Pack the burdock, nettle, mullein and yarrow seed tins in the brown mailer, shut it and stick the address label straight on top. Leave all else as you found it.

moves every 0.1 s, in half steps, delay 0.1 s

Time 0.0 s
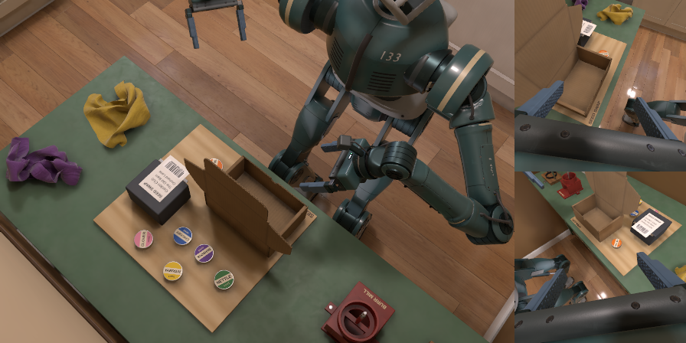C563 R481756468516566426405489470110e491773559 L535766388432568528546509588110e631772355

hold
B504502499
B516506498
B531511496
B545516494
B552518492
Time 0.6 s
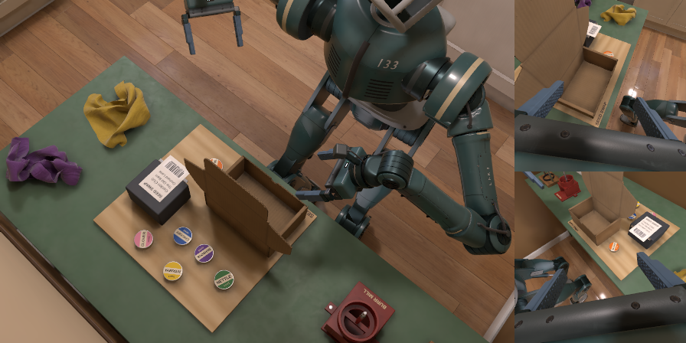C563 R478756461515566426405489471110e489773553 L531766380432568529547509588110e629772349

B554519492
B549517492
B539514494
B525509496
hold
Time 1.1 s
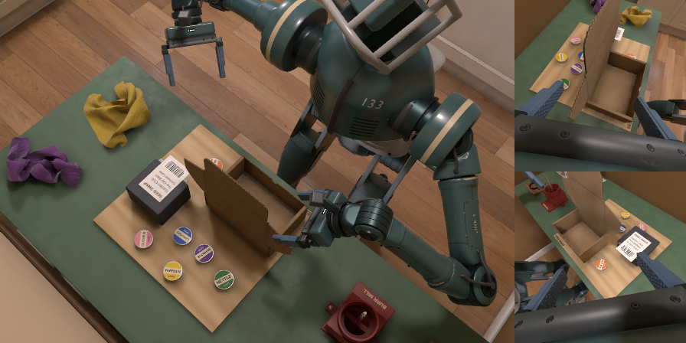C563 R467756439514566426404490473110e481773531 L519767356433568531549509587110e615772322

hold
hold
hold
hold
hold
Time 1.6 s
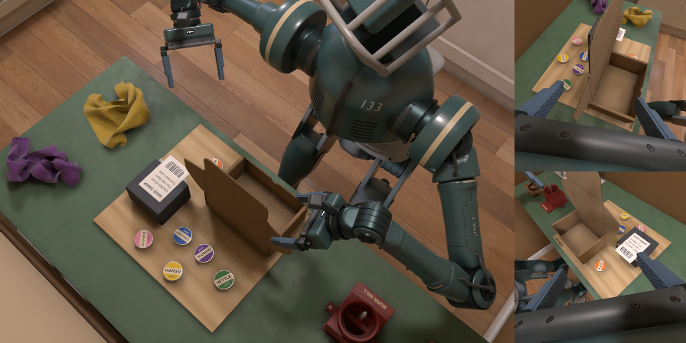C563 R467756439513566426404489473110e481773529 L519767356433568531549509587110e614772320

hold
R501524496498498495462 L507502488500500500462
R501552492495494490500 L512504475
R501578487493494484500 L519504462
R500594483495494485500 L524504456
R504604480495496490500e550532509 L525506454
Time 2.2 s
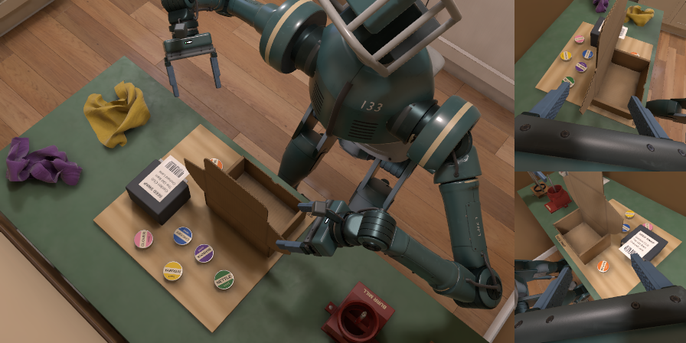C563 R467766437520563425405495471087e486778529 L521767351433568531549509587088e618772320

R504608478498500495500 L524506456
R508608475 L519504462
R511606472501500498500 L515504474
R515602467501500498500 L508502486
R516594465
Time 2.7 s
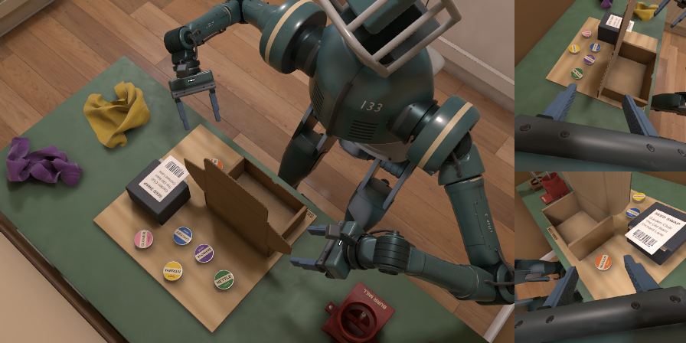C563 R470794431525560424405500469072e497786530 L527768341433568531549509587072e627771322

R513572467
R511550472
R507526483
hold
hold
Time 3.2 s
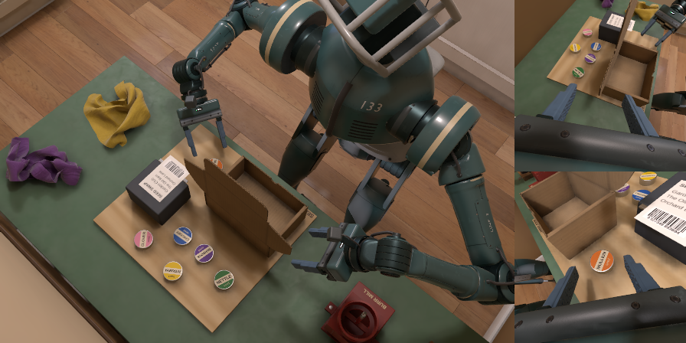C563 R473812423525560424405500469072e498789528 L527768340433568531549509587072e627771322

hold
hold
R504514491
R510530480
R512536475500502500500
R510534474
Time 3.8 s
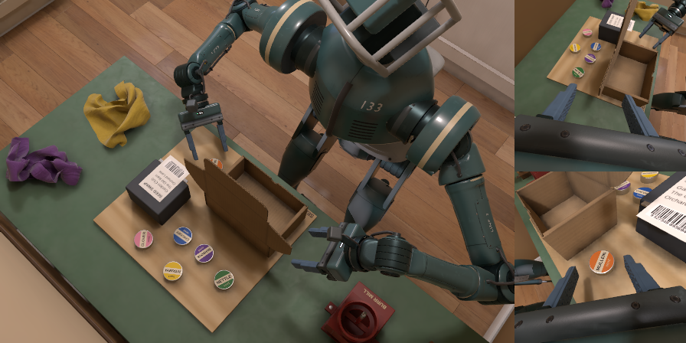C563 R474815421525560424405500469072e498790527 L527768340433568531549509587072e627771322

R508530475
R507526477
R503516486
hold
R501502498
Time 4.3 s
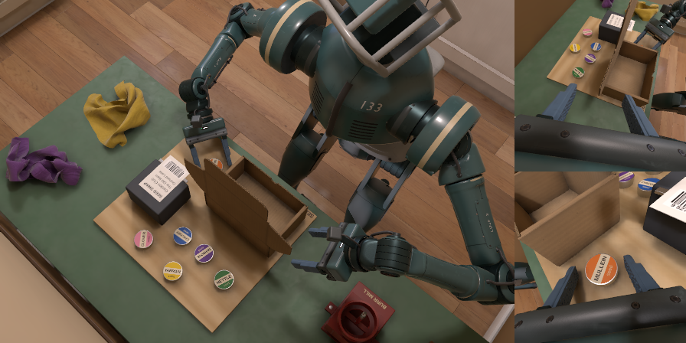C563 R476821416524560424405500470072e497793524 L527768340433568531549509587072e627771322

R502502501501500498473
hold
hold
hold
hold
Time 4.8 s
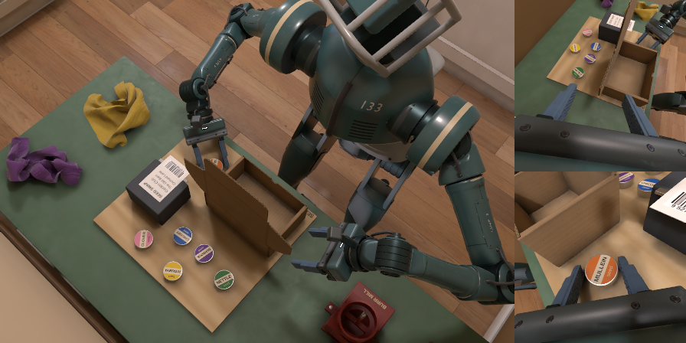C563 R477821415524560424405500470050e497794524 L527768340433568531549509587072e627771322

hold
hold
R500502500502500501497
hold
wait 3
R500486500 L482482502503508503500
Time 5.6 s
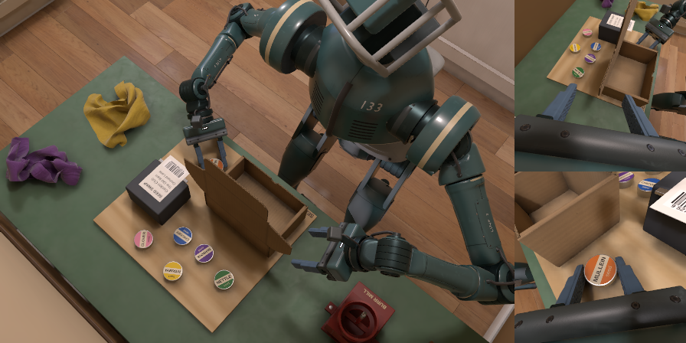C563 R476821415524560424405500470047e497794524 L527768340433568531549509587072e627771322

R502466501500498500500 L464462505505516509500
R503444499500496500500 L443444508510522513500
R506430496500492500500 L434436508512528513500
R511422487500484500500 L424434509514532514500
R520422478500476500500 L418442511513532511500
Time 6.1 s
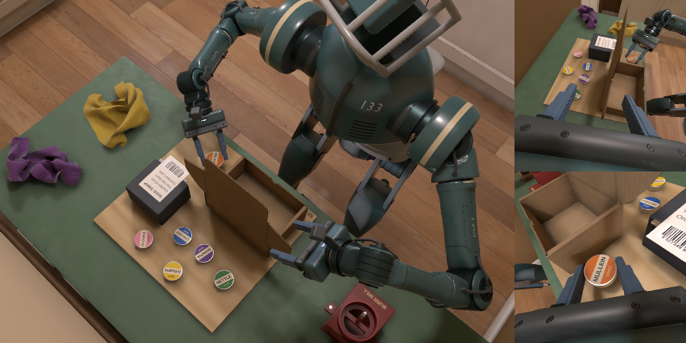C563 R477809415527560425406500466047e492791524 L515756342435559548564508577072e612771319

R531430465498472499500 L410464516509530506500
R539444455498472499500 L403488522503528499500
R548464448498474499500 L402514526495524491500
R555478442498476499500e448514424 L405534527488520487500
R560492440500480500500e464534411 L416556523488516487500
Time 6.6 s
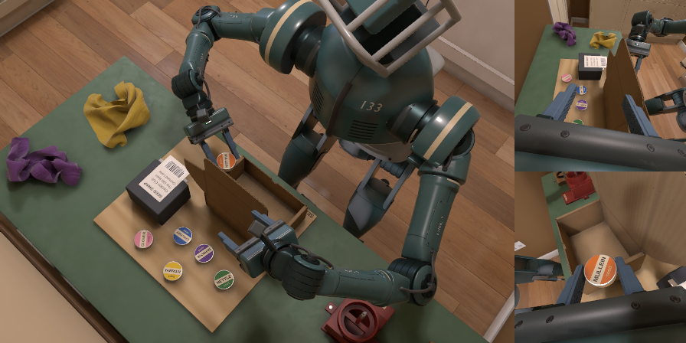C563 R487795403544560433417500445047e472785513 L490752347450558565581505558072e581764321

R561502438502480501500 L427576516489512489500
R563508439502482501500 L446594507492508493500
R563510443501482503500 L462602498495506496500
R559512448503484503500 L480608490501504498500
R553512454503486503500 L491608486504502500500
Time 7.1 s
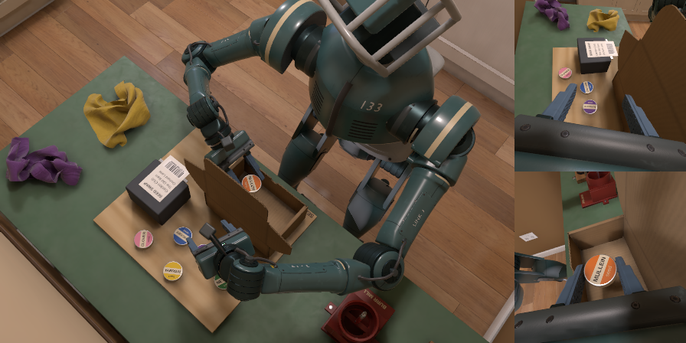C563 R504795388554561443428500431047e466794488 L475774350462566565587502549072e565763329

R541508462502490501500 L498608482506502502500
R530506473502494501500 L501606486506502502500
R516504487 L501604492506502502500
R506502496500498500500 L496598500506502502500
L493578508504500501500
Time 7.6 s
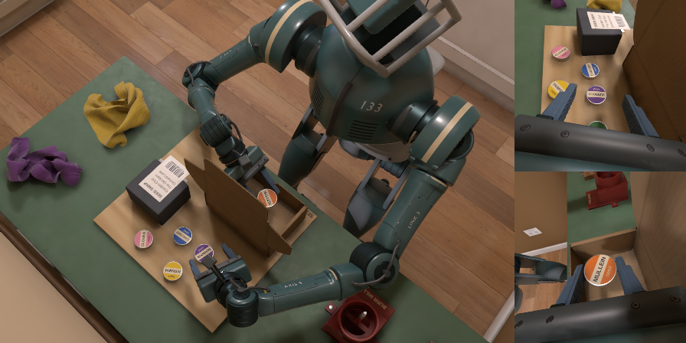C563 R512797381557563448432500426047e466798474 L475802347463561570588500547072e566774333

L492554514
L494526509
hold
L497500501500500500500
hold
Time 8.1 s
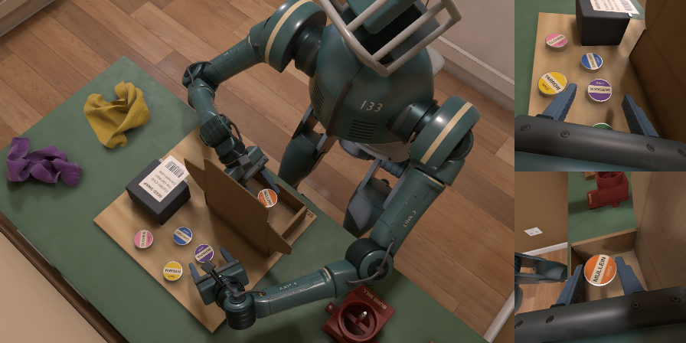C563 R512797381558563448433500426047e466798474 L473812349463560570588500547072e564779337

L500500500
R501502498 L500500500
R508518484 L496512509
R515536467 L490524520
R518556460 L488530525
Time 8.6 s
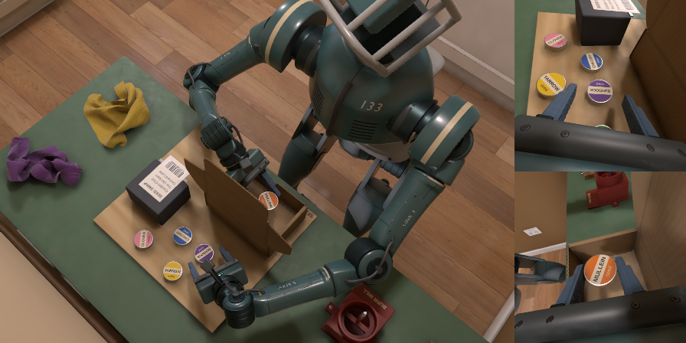C563 R513800379558563448433500426047e467799473 L473813350463560571588500547072e564779337

R517570464 L489528523
R511574478 L489526523
R504568491 L488524519500500500473
R501554498e523518518 L494514510
R500540500500502500512e518514514
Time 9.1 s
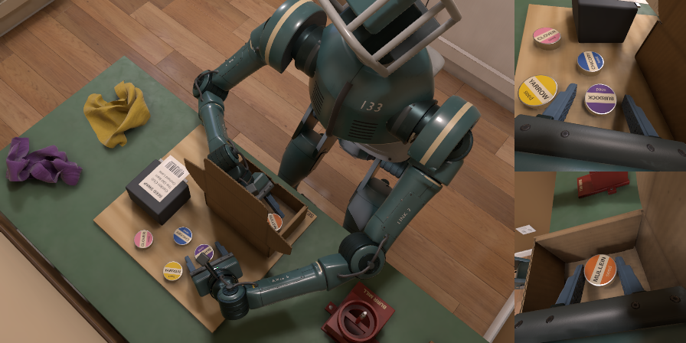C563 R516817372558563448433500426047e473804471 L470820356463560571589500546067e561782341

R500522500 L500500500
R500508500500500500500
R499506502
hold
L500500500500500500497
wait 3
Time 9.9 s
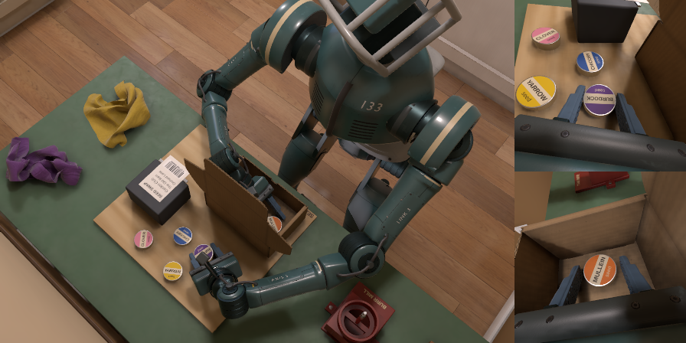C563 R516821372558562447433499426059e475806473 L470820356463560571589500546047e561782341

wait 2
Le502488490
Le503478482
Le501474481
Le501474481
Le501472481
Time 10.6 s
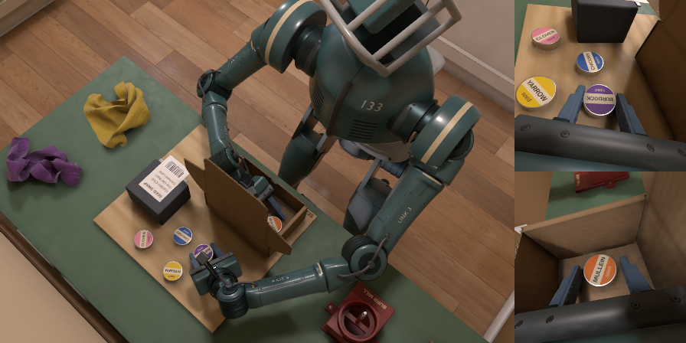C563 R516821372558562447433499426059e475806473 L470820356463560571589500547047e562778339

Le502472484
L500500500e497472486
Le497478490
hold
L500502500
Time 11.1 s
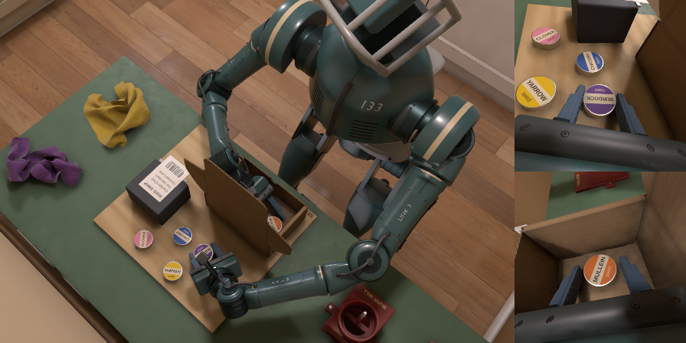C563 R516821372558562447433499426059e475806473 L470820356463560570588500547047e561771335

hold
hold
R498482506 L502482501
R498458510504500500500 L505460498501500498500
R496430511 L517436490502498501500
R492418514502500501513 L533426483
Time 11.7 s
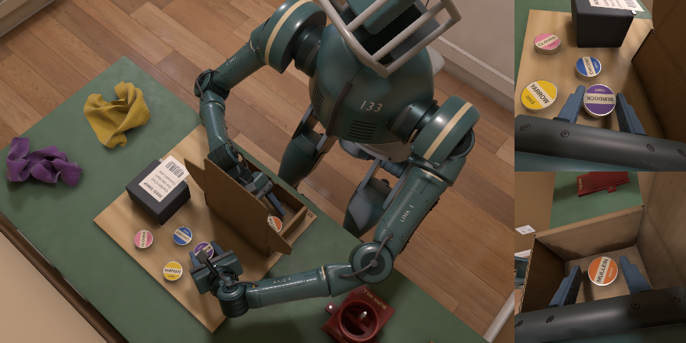C563 R516815373558563448433501426059e474805472 L470815356463560571588500547047e563770333

R484410524 L546422475504496501500
R475412535 L554424472504496501500
R463418550500498500500 L559428470504496501500
R456424558 L561428470504496501500
R450430562e472462543 L561430470504496501500e570466470
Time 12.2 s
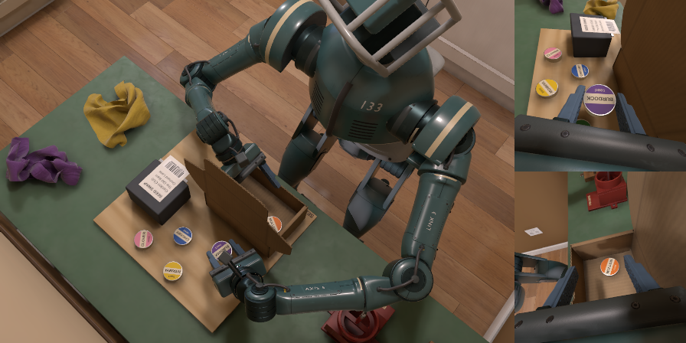C563 R509792382558563448433501426072e465797473 L484795349459558571586500550047e578762322

R447434563 L561432470504496501500
R445436564500498500500 L565434472504494501500
R438436559 L566434474504494501500
R430438547 L568432480502494501500
R420442533500498500500 L568434486502494501500
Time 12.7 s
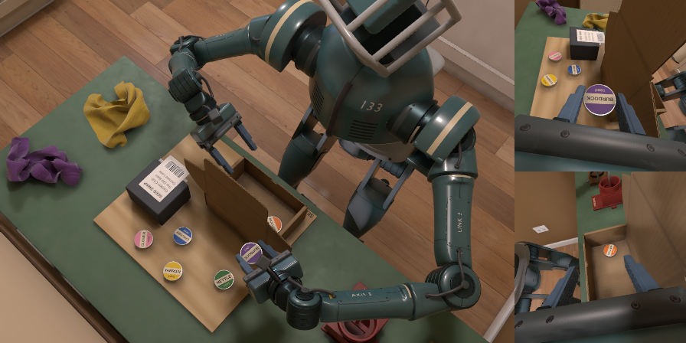C563 R494775398558564449433500426072e458785486 L501777342454555570583500555047e598755315

R412450510 L572438498502490501500
R406460487 L572446513500488500500
R408478461 L564460538499486497500
R413494442502500501500 L553476562497486497500
R421508428 L537498579496486494500e550478509
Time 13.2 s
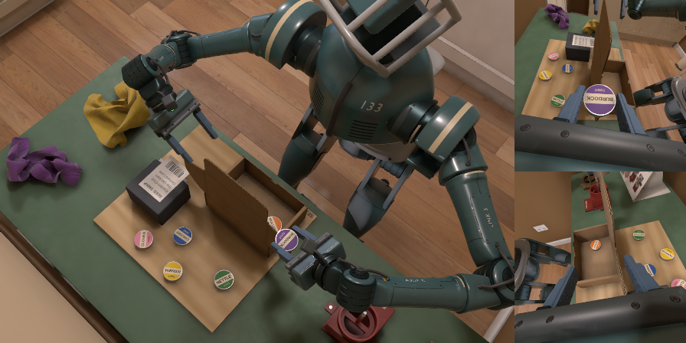C563 R470765396558564449434501425072e453777482 L518763346447556564577500564047e619749315

R428520422501500503500 L523514589494488493500
R435536419 L508528589495488496500
R442548419501502503500 L498536587495490496500
R452562421503502503500 L484546580497492497500
R459572424 L471554574497494497500
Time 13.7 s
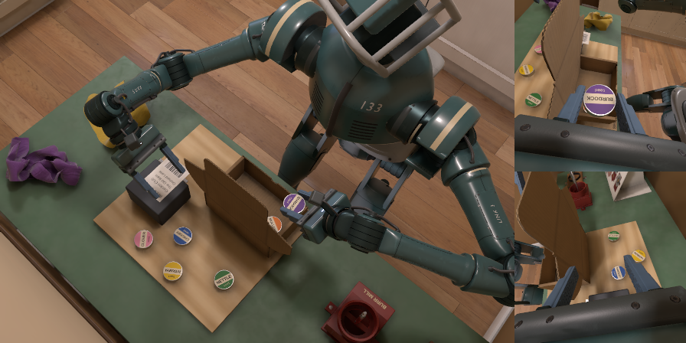C563 R453773376557565451434501425072e451774463 L522769369443561555569500572047e625745316

R468582427502502505500 L460560564499494497500
R474586430 L452562556
R482590432 L447564548
R487592435503502503500 L444564544
R494592439 L444562543499500497500
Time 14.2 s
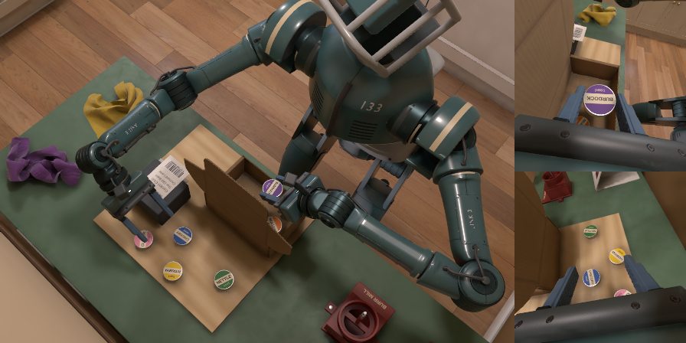C563 R446794359556568452434501425072e454775448 L510785384442562553567500574047e607748314

R500586444502504505500 L449558538
R506570457 L459546529
R512550470 L470534521e459516512
R508526484 L483518510
hold
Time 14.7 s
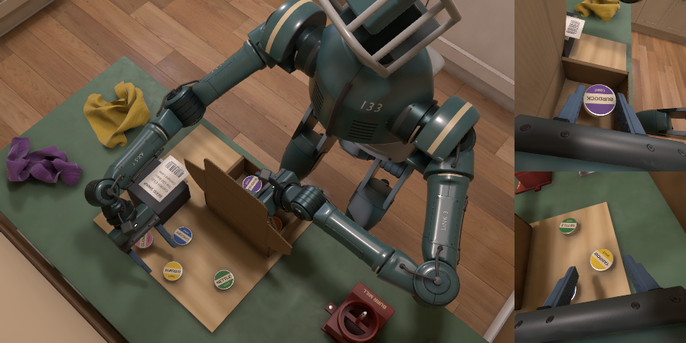C563 R447812348553570452433501426072e459776437 L499797393443563553567500574047e589755317

R500502500
hold
R500504500 L497502501
R506520496 L484516507
R514536491 L470534512
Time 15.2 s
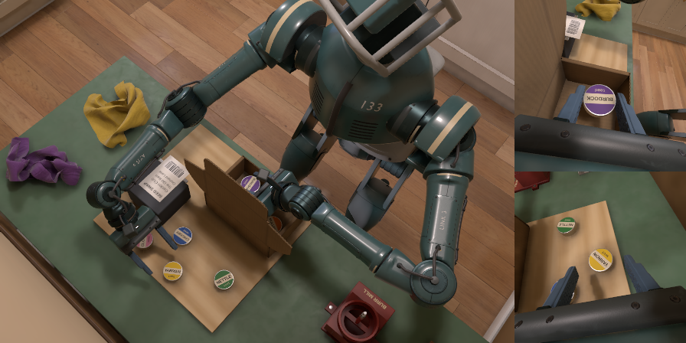C563 R447813348553570452433501426072e460776436 L498798393443563552567500574047e588756317

R519544486 L463554513
R519540484 L465568512
R520536482 L480568507
R519532484500500500473 L493564502e494530510
R511520489 L500550500
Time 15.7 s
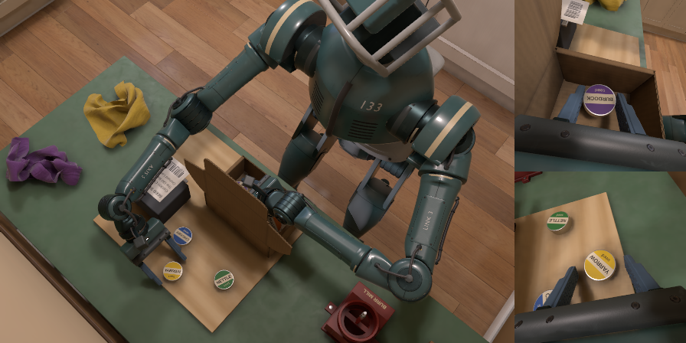C563 R452823344553570452433501426071e463779433 L491813396443563553567500574047e580764322

L500538500500500500512
L498522499
L499508497
hold
hold
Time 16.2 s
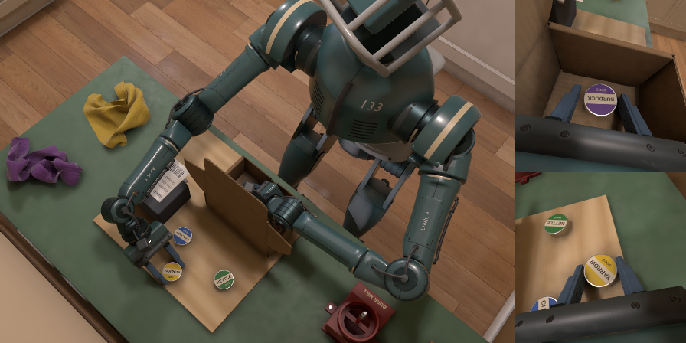C563 R453823343553569451433499426047e464780432 L491820396443563553567500574059e580768323

R500514504504500500497
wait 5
Re495494502
hold
Re490486505
Re485480505
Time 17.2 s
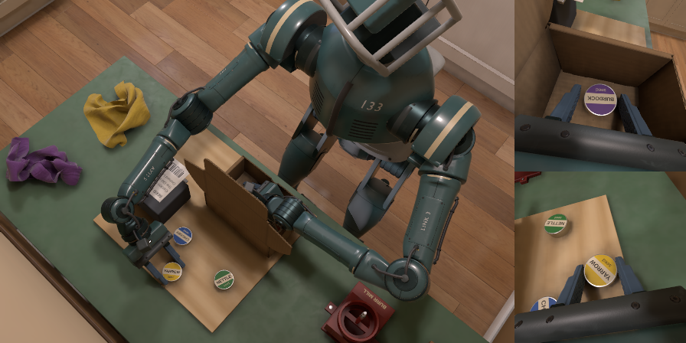C563 R453823343553569451433499426047e463779433 L491820396443563552567500574059e580768323

hold
Re493492502
hold
hold
hold
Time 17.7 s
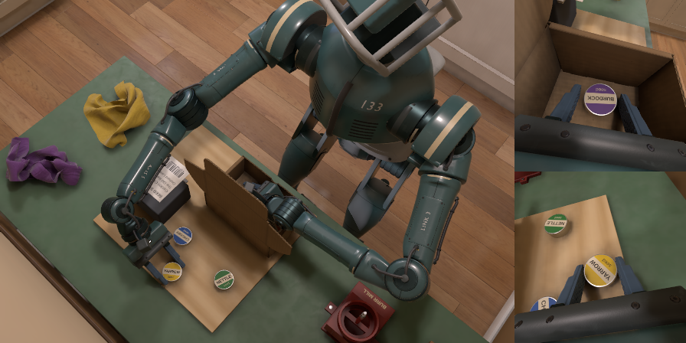C563 R453823343553569451433499426047e461775434 L491820396443563552567500574059e580768323

R501492509505500498500 L501476498
R500468515 L506450496500498500500
R499434525 L509428495
R495416541503500499500 L516420493500500500513e513452484
R491410555501500498500 L529420481e530448479
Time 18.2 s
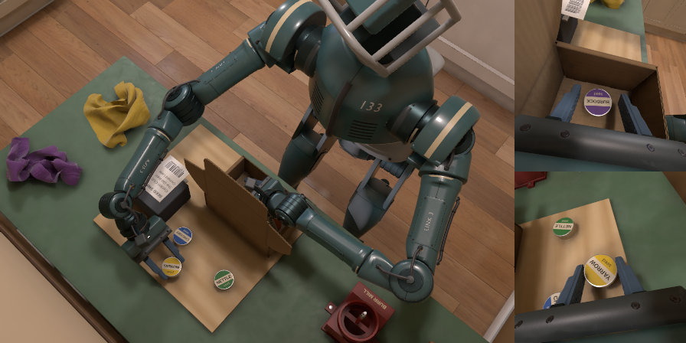C563 R453817345554570452433501426047e458774438 L492811395442563552567500574059e582764321

R490412563 L547430469498500499500e553448476
R491416567 L564444457
R492418570499498497500 L576456448499502497500
R495422571 L580468444497502497500
R499422573499500497500 L579474441497502497500
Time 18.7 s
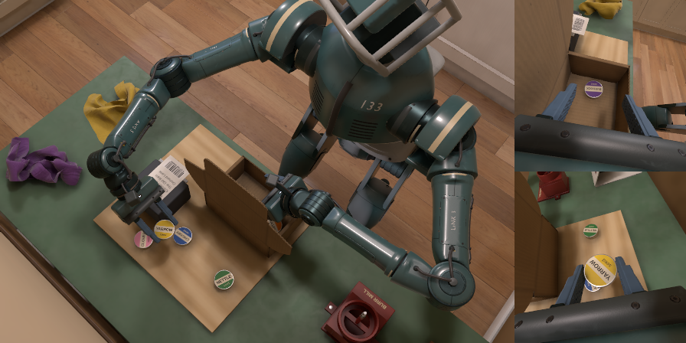C563 R450794361554569452433502426047e450768455 L505794386443564551567500574072e598752315

R505424575 L580480439497502497500
R513428576499500497500 L580480435497502497500
R524432576497500497500 L575482429497502497500
R536440577 L569482424497502497500
R550448574498502499500 L555484414497504497500
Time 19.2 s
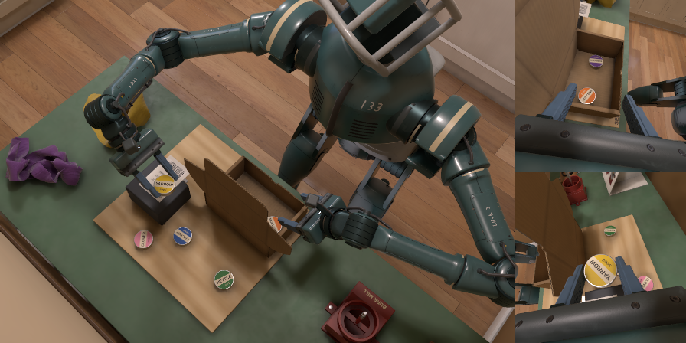C563 R453774381555567450432502427047e447763474 L526787369445567550567500574072e627748317

R563456570 L539488406498504495500
R576470564499502497500 L511494401498504495500e509492504
R586484555 L482500403495506496500e472494489
R593502541501502498500 L455506411495508496500e444500478
R596518525 L437514421495508496500e424504474
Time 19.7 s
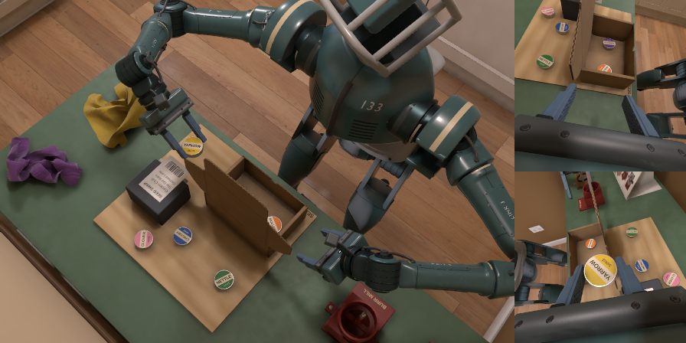C563 R470763398555566448430501428047e450758495 L533784345449570550570500571072e636747320

R592538502503500499500 L424524438495506496500
R583554481502498501500 L416532452495506496500
R574566465502498501500 L409542468493506495500
R565572455503498503500 L408548483493506495500
R558574450503498503500 L408554498493506495500
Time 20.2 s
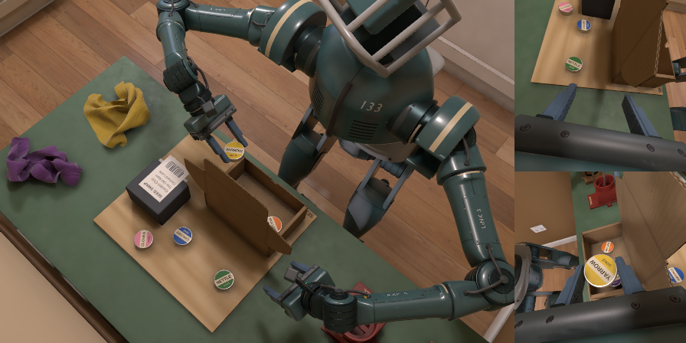C563 R493774398554567449431502428047e451761496 L513791330455574551575500566072e612749315

R555572449503498503500 L412556506493506495500
R552570450503498503500 L418558513493504495500
R548568450 L429560517494504498500
R538556459501498503500 L447554520496502499500
R527540470e506520464 L466542516
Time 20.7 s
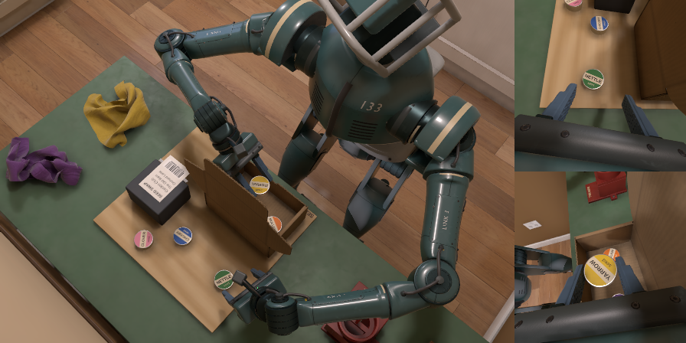C563 R508793385554569452432502427047e451774478 L492805331462578549579500562072e586755318

R513520484 L483522510
hold
hold
R499500502
hold
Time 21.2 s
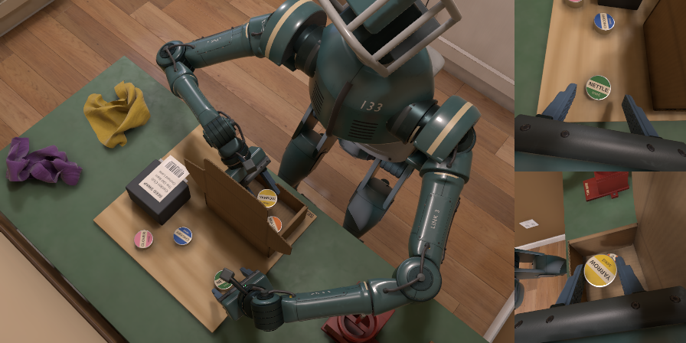C563 R512798381554570453433502426047e452776473 L487811334462579549579500562072e581757320

hold
R507518488 L493514506
R514538475 L487528512
R521554463 L485538516
R522560459 L485534516
R515562472 L487532516
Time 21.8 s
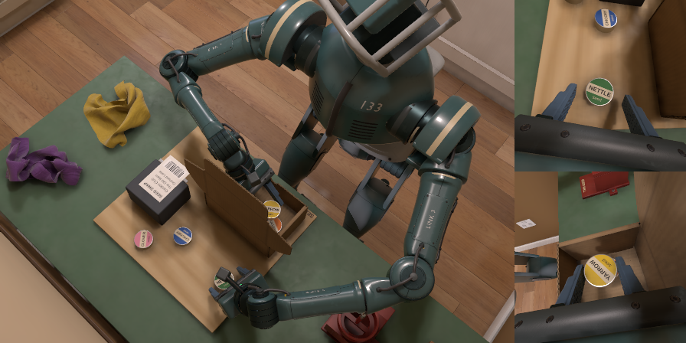C563 R515807375554570453433502426047e454781469 L485816336462579549579500562072e579760321

R504560489 L488528515500500500473
R500550500 L494516510
R499538502500500500512 L499506504
R499524502
hold
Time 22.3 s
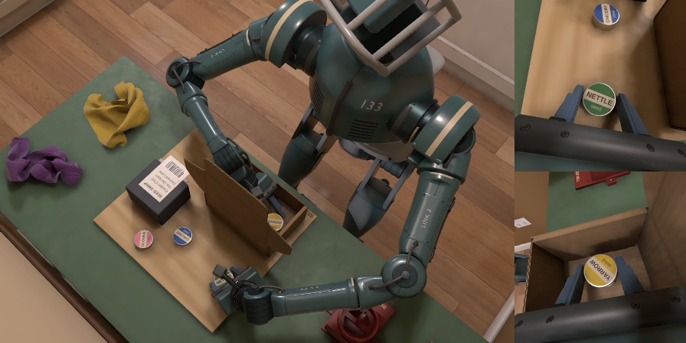C563 R517817373554569451433500426047e457786467 L483821339462579549579500562048e576763323

L499502497
hold
L499502497500500500497
hold
hold
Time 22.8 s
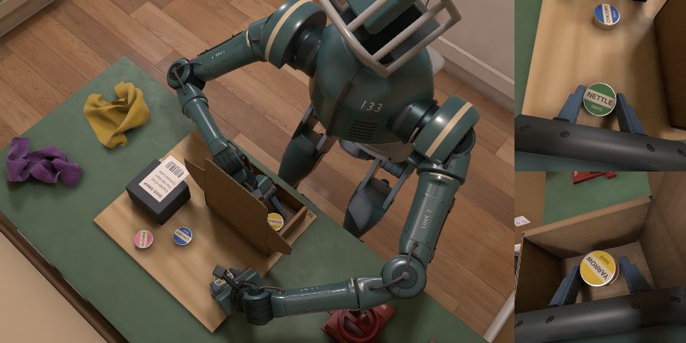C563 R517820373554570453433501426059e458787468 L483821339462579549579500562047e576763323

hold
hold
R499480502 L503476499
R496458505 L507448498
R494440509 L517418496501498503500e528452479
R493430512500500500471 L528404494503496503500
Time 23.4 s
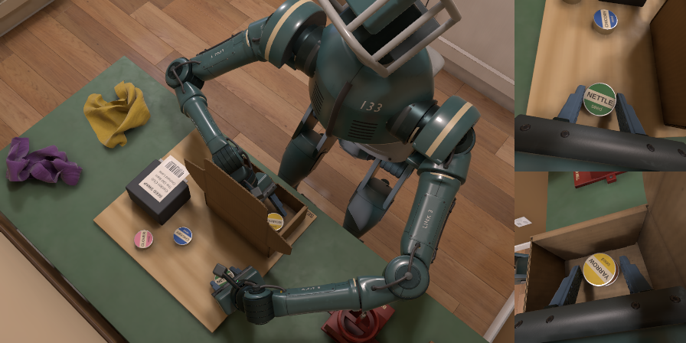C563 R516816373554570453433502426059e457786467 L483816338462579549579500562047e578760322

R489426522 L539396489504494501500
R481426531 L545396490506492502500
R472430545 L549398491505492504500
R466436553 L554400493505492504500
R463440556 L559402502505494504500
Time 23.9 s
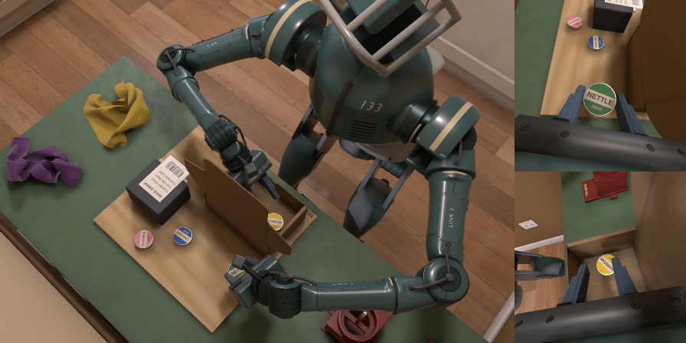C563 R512797380553570453433502426031e452777472 L493790336457576549575500566047e592748316

R458444557 L561408513505494504500
R453446553 L567420533505494504500
R450446551 L571434549505494504500e578472503
R444446544499498497500 L570458568
R439446536 L566480584504498501500
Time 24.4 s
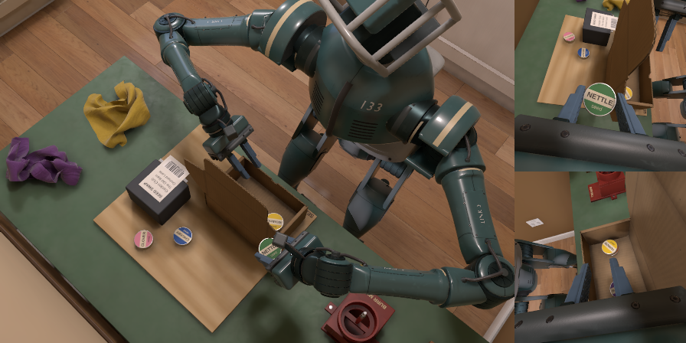C563 R500782394553570453432502426030e450765489 L510767342450572548570501571047e612739315

R431448527 L555502595
R428452519498500499500 L545516599
R423456510 L524532602
R419464503499500497500 L504546598499498497500
R414474494 L476558587498498495500e433492491
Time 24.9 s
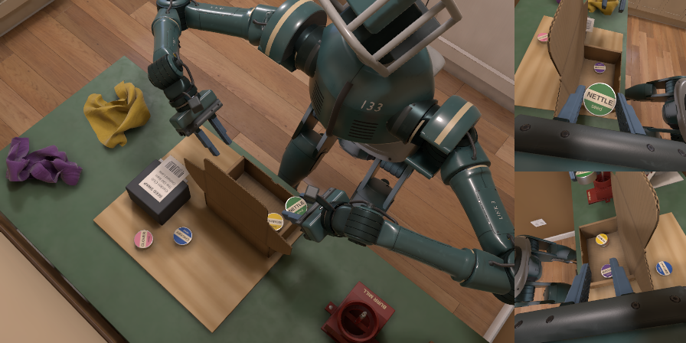C563 R481768401554569452433501426030e451758497 L523768367449571549569501572047e621738316

R412484489 L454566574496498494500e404488492
R412498483501500503500e489504463 L438570559494498493500
R415510475e488502459 L431572550494498493500
R421516471501500503500 L429572545494496493500
R432518471503500503500 L430570541496496494500
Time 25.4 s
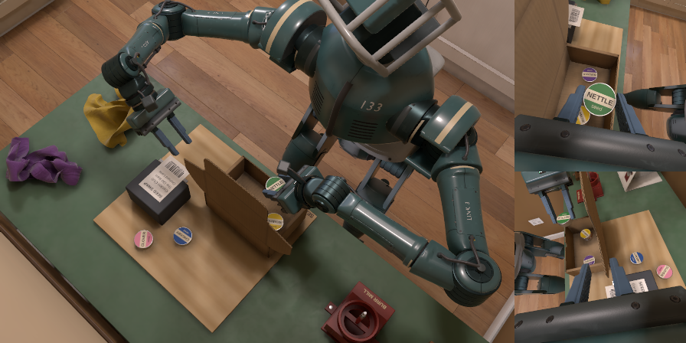C563 R459766398555569452433502426030e449758489 L511785385452575545568500573047e597737315

R448516475 L442556533495498496500
R462512481 L457542522
R478506489 L475522509498498499500
hold
hold
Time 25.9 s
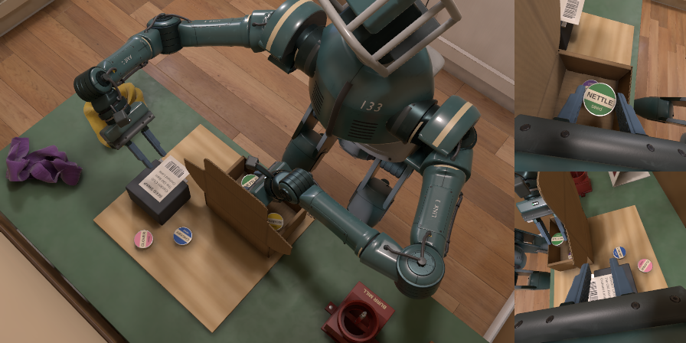C563 R446769392554570454433502426030e447759480 L498798393454578542567500574047e578742320

hold
hold
L485514505
L470528510
L463546511
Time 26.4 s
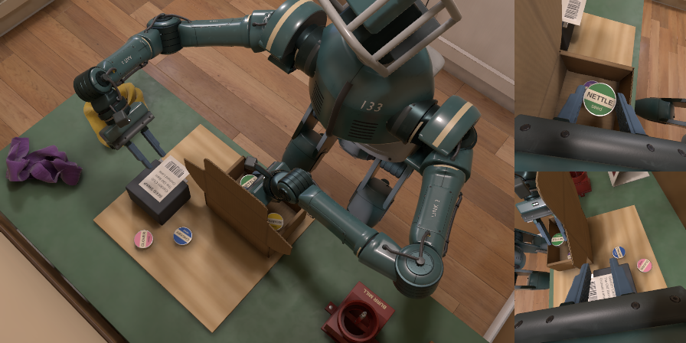C563 R446769392553571454433502426030e447759480 L497799393454578541567500575047e576742320

L467556508
L479558505
L491552501
L500542500
L500532500500500500512
